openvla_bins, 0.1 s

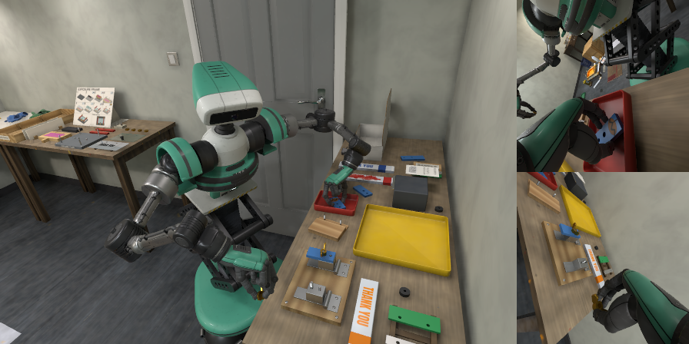R 9 273 716, 27 95 18, 96 -28 4, 8, tips 15 30 124, 24 55 125, 7 52 125, -10 43 56, -22 42 51. L 298 111 1194, 15 97 18, 98 -17 12, 31, tips 15 -23 125, 24 -71 126, 5 -67 124, -10 -43 55, -22 -42 51. Base. Camera 711, -10 -88 -47

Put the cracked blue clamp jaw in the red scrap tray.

128 128 128 128 128 128 0 128 128 128 128 128 128 128 128 128 128 128 128 128 128 128 128 125 126 128 128 128 93 129 129 127 128 127 128 128 126 128 128 128 128 128 128 128 128 128 128
